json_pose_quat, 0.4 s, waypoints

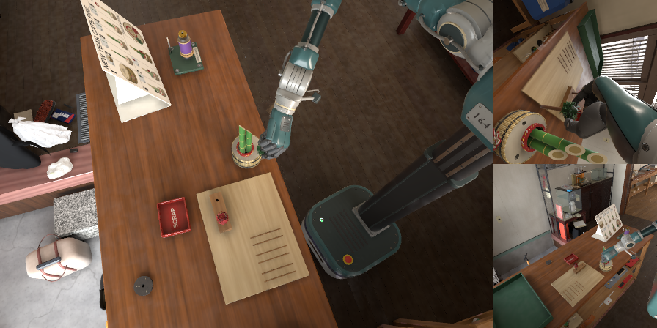R 405 -302 165, 52 -21 -83, 29 95 -6, 18, tips 15 24 124, 15 69 125, 6 44 65, -10 42 58, -22 41 52. Base. Camera 655 35 968, -21 -36 -91, -88 48 1
{"arm": {"position": [0.405, -0.302, 0.165], "rotation": [0.285, 0.133, 0.947, -0.071], "gripper": 0.018, "thumb": [0.015, 0.024, 0.124], "index": [0.015, 0.069, 0.125], "middle": [0.006, 0.044, 0.065], "ring": [-0.010, 0.042, 0.058], "little": [-0.022, 0.041, 0.052]}, "base": [0.000, 0.000, 0.000]}

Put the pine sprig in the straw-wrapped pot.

{"arm": {"position": [0.387, -0.351, 0.158], "rotation": [0.320, 0.116, 0.940, -0.033], "gripper": 0.003, "thumb": [0.015, 0.029, 0.123], "index": [0.016, 0.063, 0.124], "middle": [0.006, 0.045, 0.065], "little": [-0.021, 0.042, 0.052]}}
